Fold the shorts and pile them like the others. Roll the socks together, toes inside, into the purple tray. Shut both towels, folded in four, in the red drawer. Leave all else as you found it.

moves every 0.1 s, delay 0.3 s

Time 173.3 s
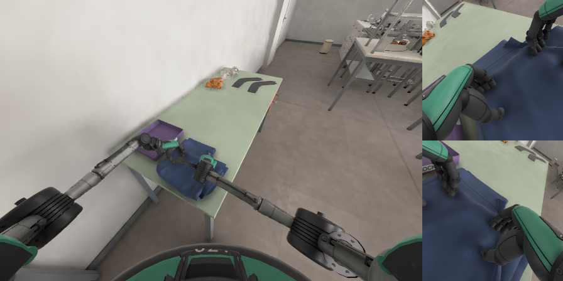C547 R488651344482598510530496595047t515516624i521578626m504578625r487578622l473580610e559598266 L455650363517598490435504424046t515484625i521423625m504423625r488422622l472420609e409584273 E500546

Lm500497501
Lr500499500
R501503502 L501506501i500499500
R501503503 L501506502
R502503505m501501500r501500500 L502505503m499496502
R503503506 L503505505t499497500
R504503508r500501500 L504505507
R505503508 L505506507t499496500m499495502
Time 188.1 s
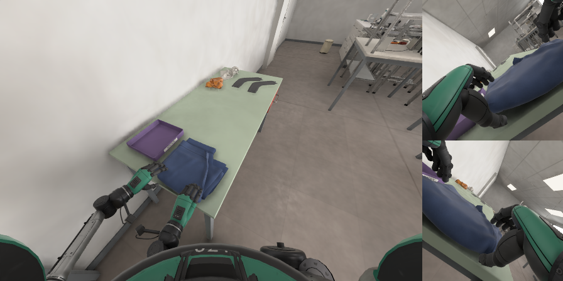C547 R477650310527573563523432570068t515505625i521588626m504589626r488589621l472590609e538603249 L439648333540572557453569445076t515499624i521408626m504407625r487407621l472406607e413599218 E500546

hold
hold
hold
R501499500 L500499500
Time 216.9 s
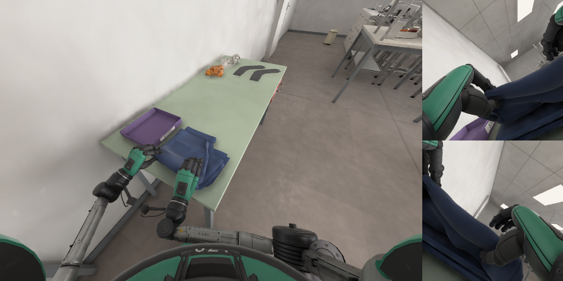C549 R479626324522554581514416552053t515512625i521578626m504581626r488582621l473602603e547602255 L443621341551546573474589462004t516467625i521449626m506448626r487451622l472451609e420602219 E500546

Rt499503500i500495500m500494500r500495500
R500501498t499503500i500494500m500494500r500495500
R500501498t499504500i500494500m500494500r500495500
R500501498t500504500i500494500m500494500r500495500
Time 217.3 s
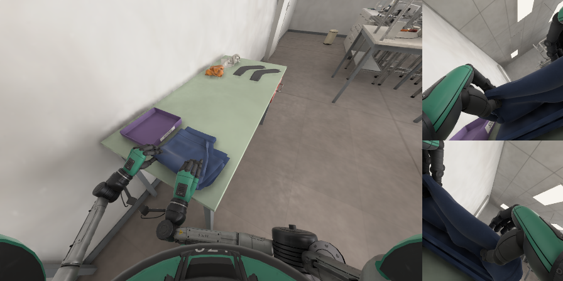C549 R479626323522554581514416552044t516514625i521572626m504575626r488576622l473602603e547602255 L443621341551546573474589462004t516467625i521449626m506448626r487451622l472451609e420602219 E500546

R500501498t500504500i500494500m500494500r500495500
R500500499t500505500i500494500m500494500r500495500
Rt499505500i500494500m500494500r499495500
Rt499505500i500494500m500494500r499495500
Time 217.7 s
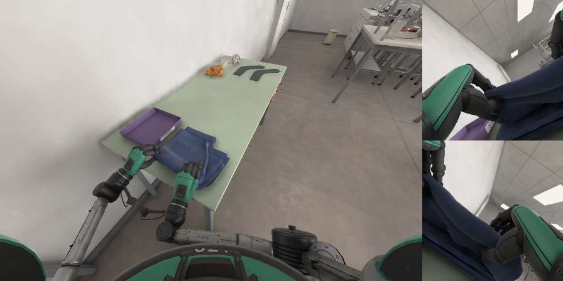C549 R478627322522554581514416552031t515519625i521564626m504566626r488569621l472602603e546602254 L443621341551546573474589462004t516467625i521449626m506448626r487451622l472451609e420602219 E500546

Rt499506500i500494500m500494500r500495500
R500500500t500506499i500494499m500494499r500495500
Rt500506499i500493499m499494499r500495500
Rt500506499i500494499m499494499r500495500
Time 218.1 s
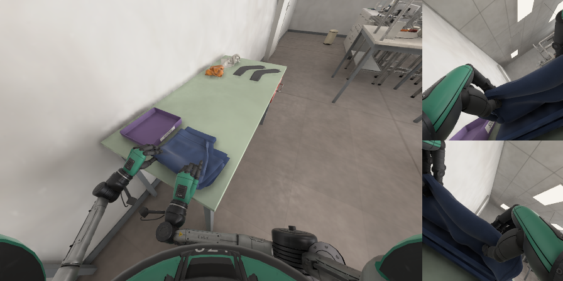C549 R478627322522554581514416552019t515524625i521556626m504558626r487563622l472603603e546602254 L442621341551546573474589462004t516467625i521449626m506448626r487451622l472451609e420602219 E500546

Ri500495499m500495500r500495500
Rt500505500m500495500r500495500
Rt500502500i500498500m501500500r500494500l500499500
Rt502519494i499489495m501495497r500493500
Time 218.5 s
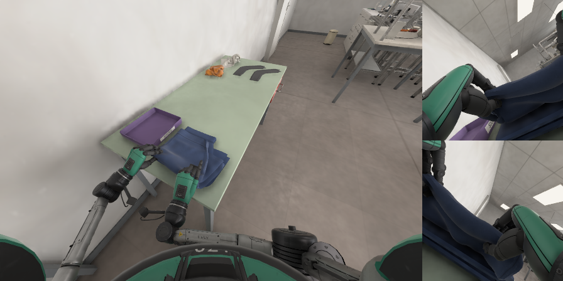C549 R478627322522554581514416552008t515528624i521551626m504552625r487557622l472603603e546602254 L443621341551546573474589462004t516467625i521449626m506448626r487451622l472451609e420602219 E500546

Rt504536485i498480491m501491495l500497501
Rt506545477i497476487m501487493l499496502
Rl499496502
Rt506545477l500497501
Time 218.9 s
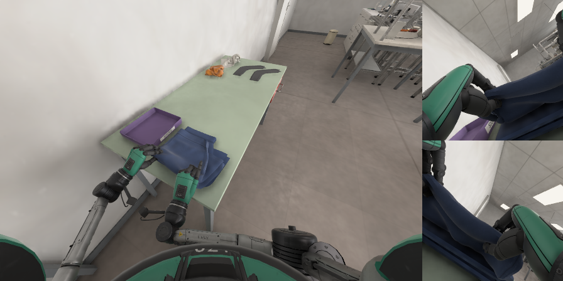C549 R478627322522554581514416552005t515528625i521547625m504549625r487549622l473599605e546602254 L443621341551546573474589462004t516467625i521449626m506448626r487451622l472451609e420602219 E500546

Rt506545476i497476486m502488493l500497501
Rl500497501
R501498501t506545476m502487493l500497501 L501498501
R503494502499500500500 L502497503500500501500
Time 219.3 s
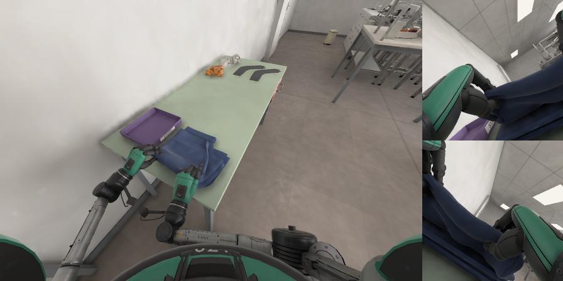C549 R478627322522554581514416552003t515530625i521548625m503548625r487547622l473592608e546602254 L443621341551546573474589462004t516467625i521449626m506448626r487451622l472451609e420602219 E500546

R505489504498501500500 L504494505499500501500
R507485506498501501500 L507492507498499502500
R508483508498502501500 L508490509497499502500
R509481509498502501500e509497508 L508489510497499502500
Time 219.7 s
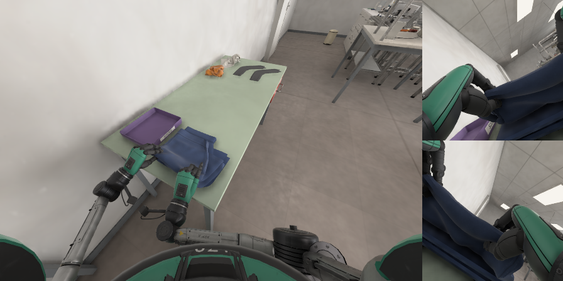C549 R479625323522555581514417553003t515530624i521549625m504548625r487547622l472587610e547602254 L443620342551546572473589462004t516467625i521449626m506448626r487451622l472451609e420602219 E500546

R509481509497502500500 L508488511498499502500
R509481510497502500500 L508488511498499502500
R509482510498502501500 L508488512497500502500e485495510
R508482511498501501500 L508487512497500502500e482494511
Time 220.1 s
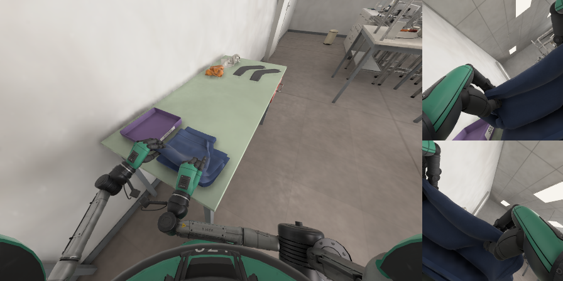C549 R482618326523558578517418555003t515530624i521549625m504548625r487547622l472587610e550602256 L446616345549550571471586459004t516467625i521449626m506448626r487451622l472451609e418601220 E500546

R508483512498501501500 L507487513497499502500e483494512
R508483513498501501500 L507487514498499502500e485493514
R508483513498500500500 L507486514498500502500
R508483513497500500500 L507485514498500502500
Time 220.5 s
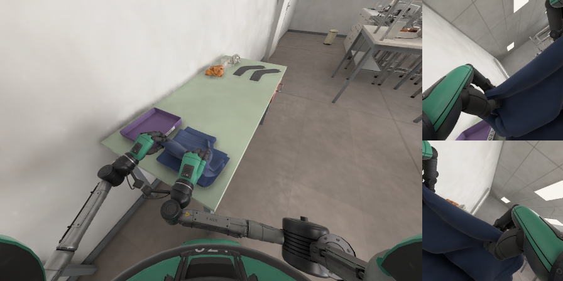C549 R486611330524561575519421558003t515530624i521549625m504548625r487547622l472587610e553600259 L450611350547554569469584455004t516467625i521449626m506448626r487451622l472451609e412599224 E500546

R509483514497500501500 L508484514498500502500
R509483514498500501500 L508483515498500502500
R509484515498500501500 L508483515498500502500
R509484515498500501500 L508484515498500502500
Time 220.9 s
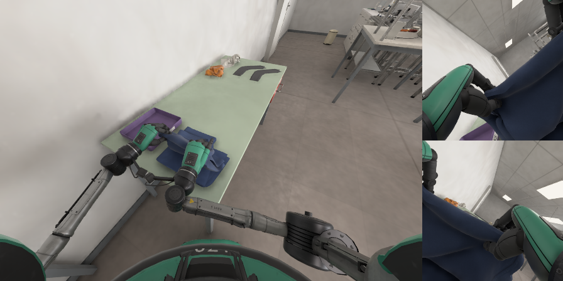C549 R489605336524564573520424561003t515530624i521549625m504548625r487547622l472587610e555599262 L453605356546558567468582452004t516467625i521449626m506448626r487451622l472451609e406596231 E500546

R509485515498500501500 L508485515498500501500
R509485515498500501500 L508485516498500501500
R509486516498500501500e505494510 L509486516498499502500
R510487516498500500500e505494511 L509487516
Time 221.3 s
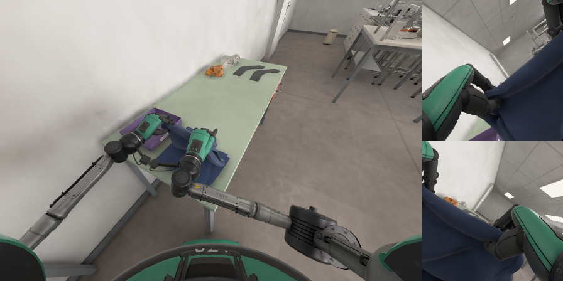C549 R493598342523567571521426564003t515530624i521549625m504548625r487547622l472587610e557598264 L457599362545561566465579450004t516467625i521449626m506448626r487451622l472451609e397589240 E500546

R510488517498500500500e505494509 L508488516499500501500
R509488516 L508488517498500501500
R510487517499500501500 L508487517
R510489517 L508489517499500501500
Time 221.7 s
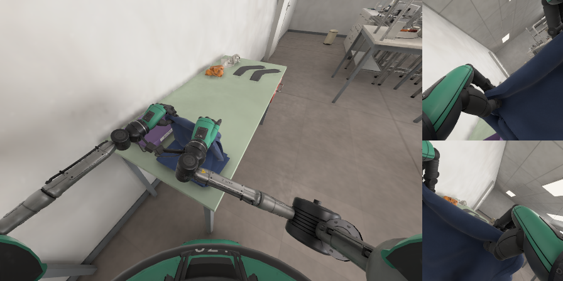C549 R496593349522569568521428566003t515530624i521549625m504548625r487547622l472587610e559595268 L461593369544563564465578448004t516467625i521449626m506448626r487451622l472451609e391579251 E500546

R510489517499500500500 L509490518499500502500
R511489518499500500500 L509490519
R511491518498500501500 L509491518499500501500
R511492518 L510492518498500501500
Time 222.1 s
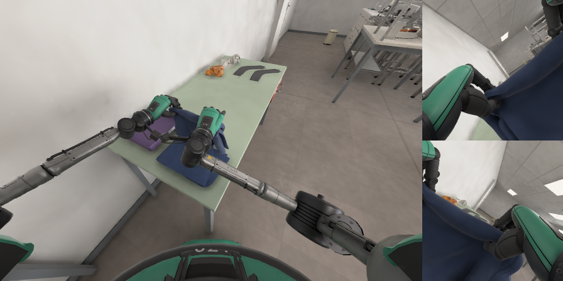C549 R500589356522571567522429567003t515530624i521549625m504548625r487547622l472587610e560593271 L465589376543565563464576447004t516467625i521449626m506448626r487451622l472451609e388569263 E500546

R511493518 L510493519
R511494519499500500500 L510495519
R512495520e506493509 L510497519499500501500
R512496520e506492509 L511497521
